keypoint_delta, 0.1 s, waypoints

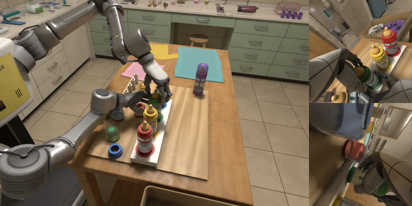R 11 569 626, 88 39 -28, 30 0 95, 48, tips 13 18 134, 25 82 136, 6 82 135, -11 81 131. L 17 493 626, -1 100 0, -80 -1 60, 57, tips 13 -14 134, 25 -88 136, 7 -87 136, -11 -44 71. Base. Camera 1499, 1 64 77, 100 -2 0

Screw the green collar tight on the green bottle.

R499499498507501517496500489t497524495i499488498m501491497r500497499 L499500499485501471521499530t500500500i501499500m500500500r499500499 B500500500
